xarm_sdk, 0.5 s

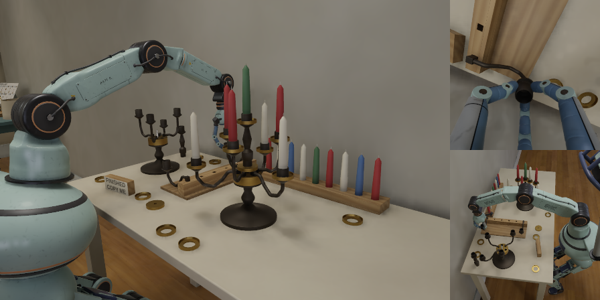R 618 -176 815, -2 -8 -100, 35 93 -8, 24, tips 0 -22 146, 17 10 145, -16 9 146. Base. Camera -556 -895 1172, 82 51 -26, 52 -85 -3
arm.set_servo_cartesian([617.8, -175.8, 815.4, -175.5, 0.5, 159.4])
arm.set_gripper_position(142)
arm.move_thumb(0.0, -21.6, 146.3)
arm.move_index(17.1, 9.7, 145.4)
arm.move_middle(-16.0, 8.9, 145.8)
base.move(0.0, 0.0, 0.0)

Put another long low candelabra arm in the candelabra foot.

arm.set_servo_cartesian([618.7, -173.2, 850.5, -175.5, 0.6, 159.4])
arm.set_gripper_position(50)
arm.move_thumb(0.0, -8.9, 140.9)
arm.move_index(4.3, 2.9, 139.4)
arm.move_middle(-2.0, 1.5, 138.8)
base.move(-0.2, -0.1, 0.0)
